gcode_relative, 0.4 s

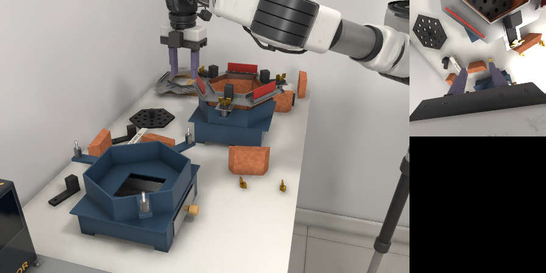R 759 0 1019, 1 0 -100, -98 17 -1, 50. Base. Camera 403 885 1369, 28 -82 -50, -95 -32 0

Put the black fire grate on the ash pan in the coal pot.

M100 (base) 63.8 -66.4 -5.2
